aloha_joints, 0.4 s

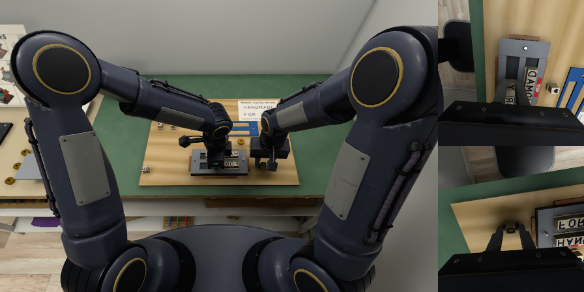R joints -31 35 -25 120 -12 32 23, 381 -150 855, 0 -1 -100, 5 100 -1, 33. L joints -16 44 20 111 -44 48 -22, 373 8 867, 0 0 -100, 100 0 0, 17. Torso joints 497. Base. Head 0 58. Camera 42 0 1497, 54 0 -84, 0 -100 0
[-0.284, 0.764, 0.353, 1.940, -0.763, 0.832, -0.379, 0.15, -0.544, 0.605, -0.436, 2.094, -0.205, 0.560, 0.401, 0.30, 0.497, 0.000, 0.000, 0.000, 0.000, 1.004]

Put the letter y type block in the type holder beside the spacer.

[-0.284, 0.763, 0.354, 1.940, -0.761, 0.835, -0.380, 0.27, -0.541, 0.608, -0.434, 2.090, -0.203, 0.561, 0.399, 0.00, 0.497, 0.000, 0.000, 0.000, 0.001, 1.004]
